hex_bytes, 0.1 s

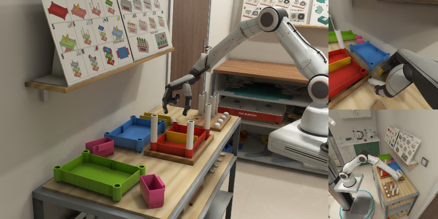R 74 572 1718, -6 90 -43, -99 -9 -7, 44, tips 21 22 177, 21 111 178, 9 62 106, -14 57 94, -30 55 84. Base. Camera 667, 1 31 95, 100 -3 0

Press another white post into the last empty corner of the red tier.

8027FE80A800800800C728018248008017CA800800800800800800800800800800800800800
